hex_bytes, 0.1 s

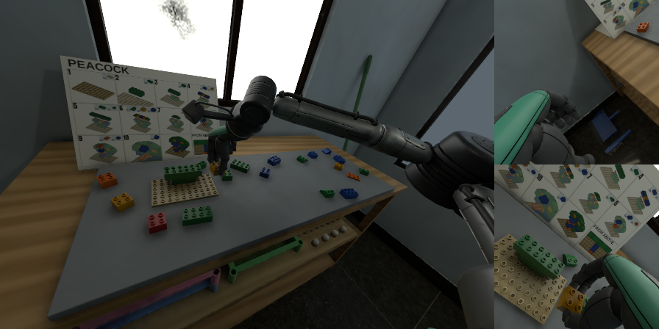R -33 247 369, 1 100 0, -50 1 87, 26, tips 15 25 124, 23 66 125, 6 66 125, -10 40 57, -21 41 52. L -478 125 -81, 0 100 -1, 37 -1 -93, 53, tips 15 -13 125, 21 -81 125, 4 -81 126, -12 -82 122, -27 -84 109. Base. Head -28 12. Camera 342, 10 52 85, 98 -18 0

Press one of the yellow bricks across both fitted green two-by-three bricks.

8FB8A27C280D7F983EE188008008008008008008008008008058157F980080080080080080080080080071E800800800800800800800800800800800800800800800800800800800800
